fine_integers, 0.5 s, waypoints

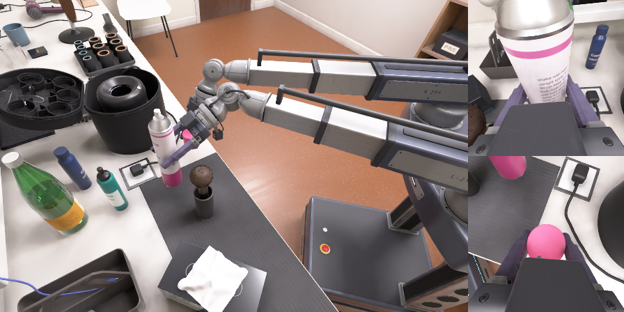R 812 49 845, 26 46 -85, 87 -49 0, 52. L 821 212 949, 62 67 -42, 73 -68 -1, 55. Camera 548 601 1474, 13 -63 -76, -97 -23 2
81164,4900,84532,-24043,-14029,-6795,5210,82122,21211,94906,-21348,-9307,-13673,5469

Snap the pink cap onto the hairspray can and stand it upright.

81222,5029,91408,-24177,-14108,-6571,4888,82112,21254,101505,-21528,-9387,-13479,4000
